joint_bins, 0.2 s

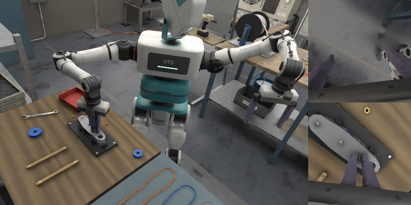R joints 79 62 -74 112 -93 98 -123, 420 -293 70, 0 0 -100, 14 99 0, 12. L joints -12 124 18 96 124 -90 16, 398 429 242, 0 0 -100, 0 -100 0, 128. Torso joints 372. Base. Camera 1155 -7 845, -79 -3 -61, -11 99 9

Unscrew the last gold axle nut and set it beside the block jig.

127 128 129 128 128 129 43 0 128 128 128 128 128 128 128 255 128 128 128 128
